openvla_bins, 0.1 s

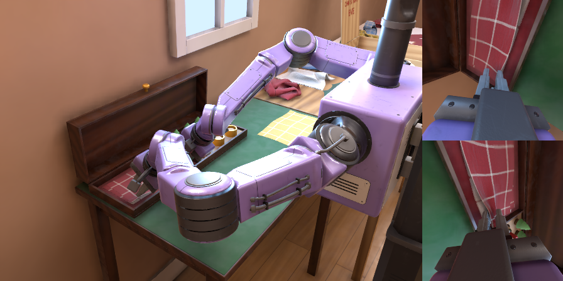R -87 55 1175, -46 53 71, -65 -75 14, 17. L -197 129 1052, -46 53 72, 65 75 -14, 17. Base. Camera 692, 0 -86 -51

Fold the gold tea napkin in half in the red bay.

130 125 124 128 128 128 46 131 124 124 128 128 128 46 128 128 128
